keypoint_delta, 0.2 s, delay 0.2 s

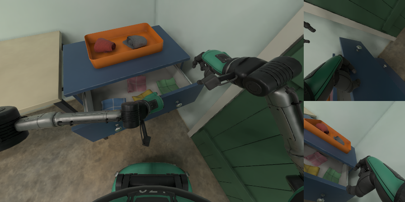R 171 299 315, -9 93 36, -22 -37 90, 32, tips 15 14 124, 15 79 126, 6 43 74, -10 40 65, -22 40 59. L -3 466 267, -22 84 50, -92 -1 -39, 10, tips 16 -29 124, 15 -64 125, 6 -44 74, -10 -40 66, -21 -39 60. Base. Head 0 45. Camera 1202, 0 84 54, 100 0 0

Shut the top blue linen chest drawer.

R500500500499499505501502497t500500500i500501500m500500500r500500500l500500499 L491509521501483525483483517t501484496i502514496m500500496r500500496l501500497 B500500500
